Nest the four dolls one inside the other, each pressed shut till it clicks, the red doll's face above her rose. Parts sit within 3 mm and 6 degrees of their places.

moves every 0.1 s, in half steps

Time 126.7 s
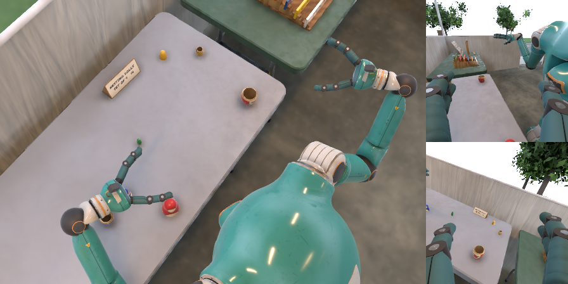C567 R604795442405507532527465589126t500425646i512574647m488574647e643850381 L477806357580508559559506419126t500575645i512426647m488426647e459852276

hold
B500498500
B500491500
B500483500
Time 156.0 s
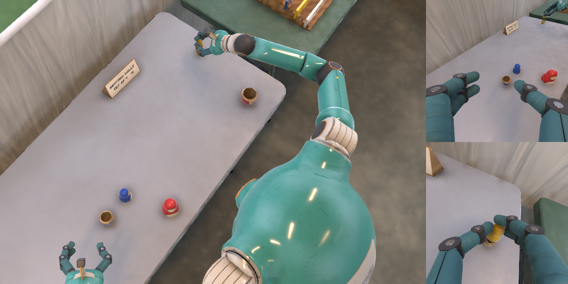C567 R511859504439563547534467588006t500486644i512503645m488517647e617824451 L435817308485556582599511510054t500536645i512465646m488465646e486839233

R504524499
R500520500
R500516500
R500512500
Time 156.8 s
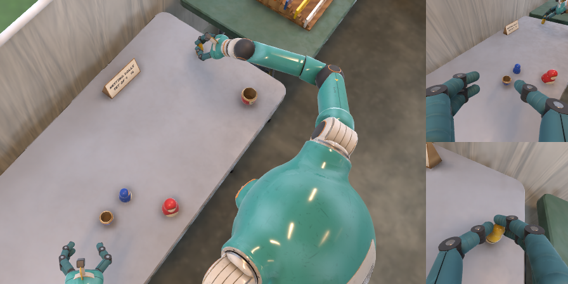C567 R511865504438563547534467588006t500487644i512503645m488517646e617827450 L435817307485556582599511511054t500536645i512465646m488465646e486839233

R501522499t500511496i500497499m500483493
R501522501t500511496m500482493
R501520501i500497499
hold
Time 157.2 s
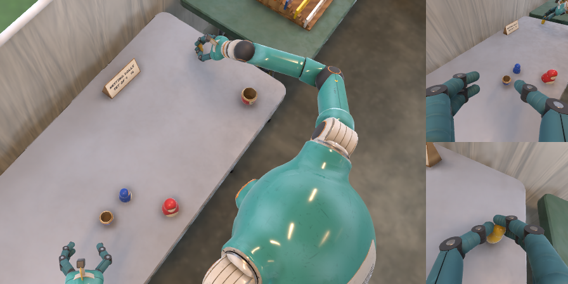C567 R511866504438562548534467588005t500487644i512502645m488517646e617828449 L435817307485556582599511511054t500536645i512465646m488465646e486839233

hold
hold
R503504500
R501488499
R497470492499498499500
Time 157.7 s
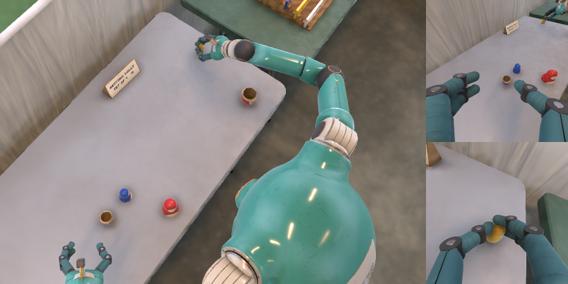C567 R511865503439563547534467588005t500487644i512502645m488517646e617827449 L435817308485556582599511511054t500536645i512465646m488465646e486839233

R487452479500494500500t500509496i500502501m500483493
R479448453500488500500t500507497i500504502m500485494
R467450431500484500500
R460458418500480500500i500503501
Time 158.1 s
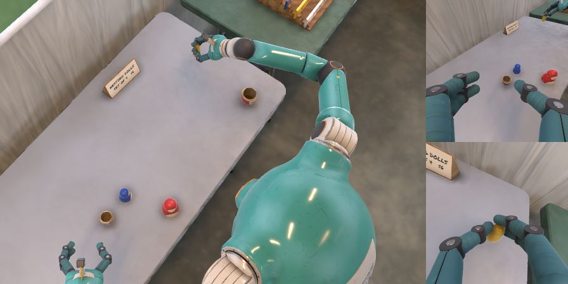C567 R507855494435563543527467590006t500486644i512503646m488517646e617823451 L435817308485556582599511510054t500536645i512465646m488465646e486839233

R457468412500480500500i500501500e482504501
R457476412500480500500 L500500500
R456478411500480500500
R457484410500480500500
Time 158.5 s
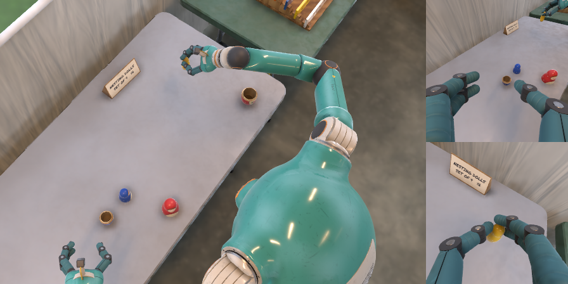C567 R497849474429563532513467593006t500486645i512504646m488517646e612824452 L435817308485556582599511511054t500536645i512465646m488465646e486839233

R456486411499480501500
R454486410499478501500
R456488408500478500500
R457492410500480500500
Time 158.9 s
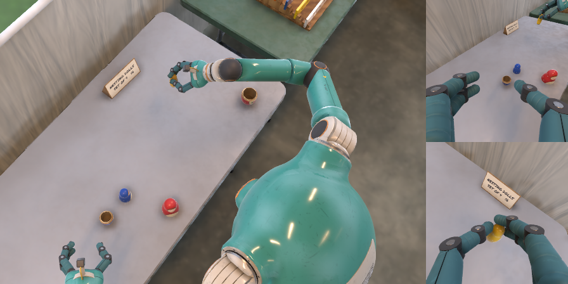C567 R487845454425562521499467594006t500486645i512504646m488517646e604826452 L435817308485556582599511511054t500536645i512465646m488465646e486839233

R456492411500480500500
R456492411500480500500
R454494410500480500500
R454496410497480500500e438518483
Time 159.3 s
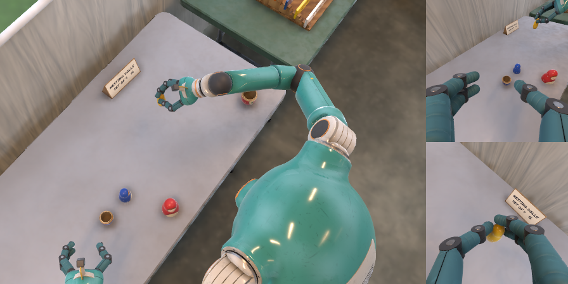C567 R478844434422562510485466593006t500486645i512504646m488517646e592829450 L435817308485556582599511511054t500536645i512465646m488465646e486839233

R456498411497480500500
R456498411500478500500
R454498410501480501500
R454500410500480500500
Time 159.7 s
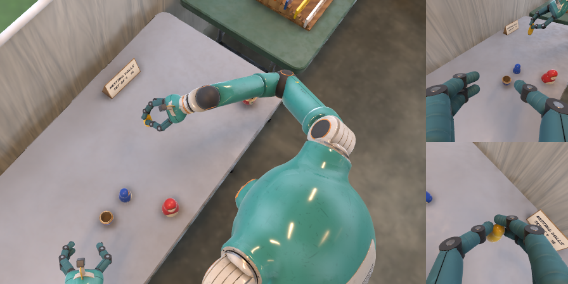C567 R468843414422562497471467590006t500486645i512504646m488517646e578831446 L435817308485556582599511511054t500536645i512465646m488465646e486839233

R454500410500480500500
R456502411500480500500
R456504408499480501500
R454504410499480501500e439506459
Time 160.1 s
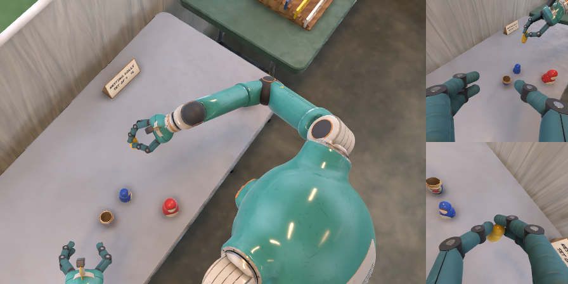C567 R459843396423562487459467585006t500486645i512504646m488517646e564832439 L435817308485556582599511511054t500536645i512465646m488465646e486839233

R454506410500480500500e438504455
R454508410500480500500
R454512410500480500500
R456516411500480500500
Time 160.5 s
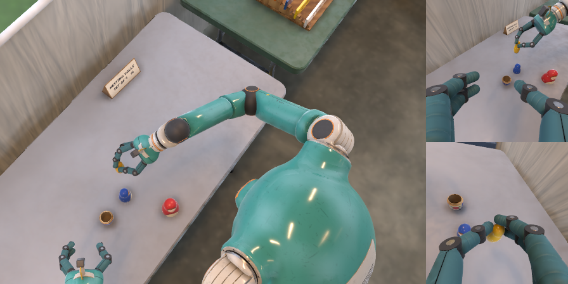C567 R449845376425562475447467578006t500486645i512504646m488517646e551832429 L435817308485556582599511511054t500536645i512465646m488465646e486839233

R459520414500480500500t500509497m500484494
R467522434499484501500t500510496i500499500m500483493
R477520458499488501500t500512495i500498499m500482492
R490512482
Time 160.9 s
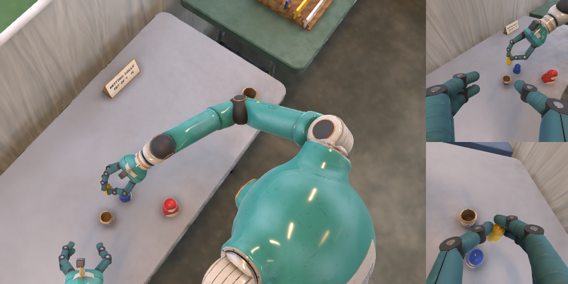C567 R441850359430562465436467570006t500486645i512503646m488516646e543831421 L435817308485556582599511511054t500536645i512465646m488465646e486839233

R499504493t500507497i500502500m500486494
Ri500502501
Rt500508497
hold
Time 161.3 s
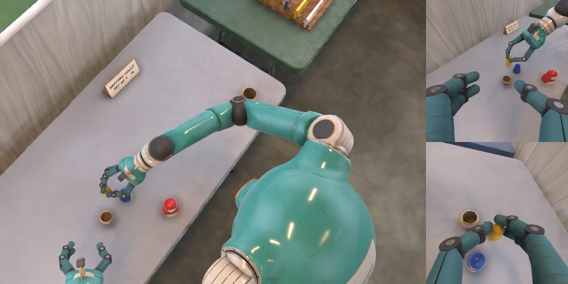C567 R441850358430561464436467569007t500486645i512504646m488516646e542831420 L435817308485556582599511510054t500536645i512465646m488465646e486839233

hold
hold
R496502473500502497500
R491506443499504496500e477508455
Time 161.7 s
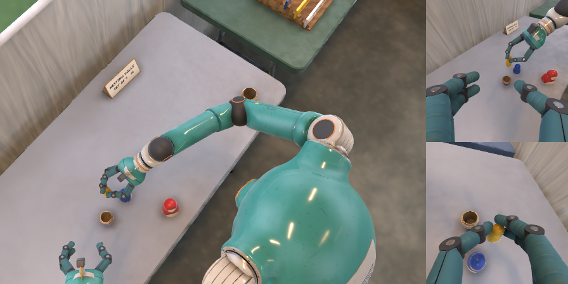C567 R441851356430562465436467570007t500486645i512504646m488516646e541831419 L435817308485556582599511510054t500536645i512465646m488465646e486839233

R491508429499504496500
R491508435497502497500
R496510453499502499500
R497514472
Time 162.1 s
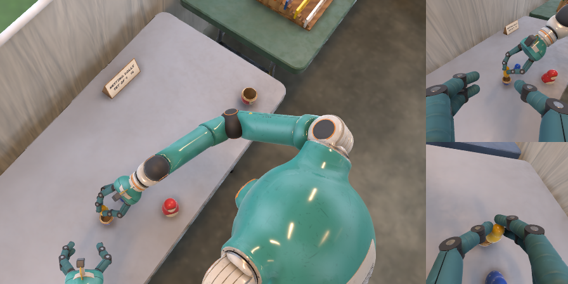C567 R439852342431563465437470571007t500486645i512504646m488516646e537832409 L435817308485556582599511511054t500536645i512465646m488465646e486839233

R499516487
R499518496
R500526500
R501532501
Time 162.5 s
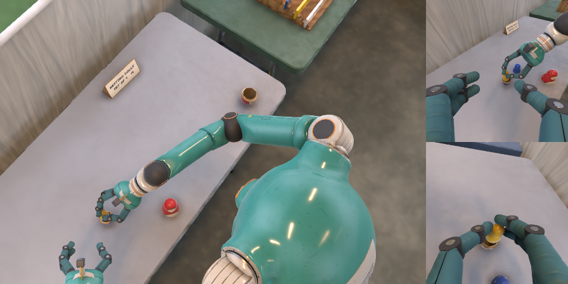C567 R439857341431563466437470571007t500486645i512504646m488516646e537834407 L435817308485556582599511511054t500536645i512465646m488465646e486839233

R501536501
R500534500
R500526500
R500514500
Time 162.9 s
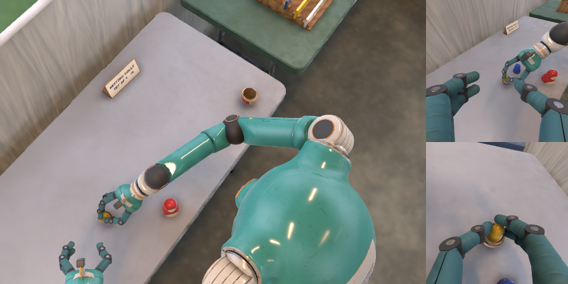C567 R439863341431563466437470571007t500486645i512504646m488516646e539836406 L435817308485556582599511511054t500536645i512465646m488465646e486839233

hold
Rt500510496i500499499m500485494
Rt500511495i500498499m500484494
Rt500513494i500497498m500483493
R501506501t500509496i500498499m500487495
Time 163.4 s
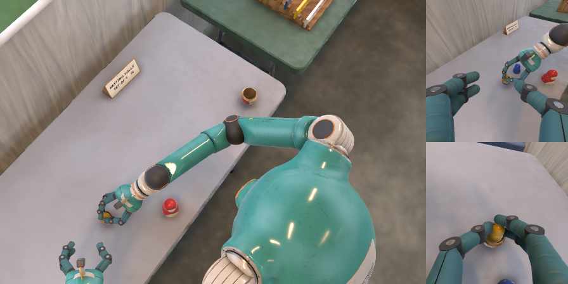C567 R439864340430563465437469571006t500486644i512504646m488516646e539837406 L435817308485556582599511511054t500536645i512465646m488465646e486839233

Rt500503499i500499500m500495499
R500508503t500499500i500501500m500501500
R499506501t500497500i500503500m500502500
R500504503t500496500i500504500m500502499
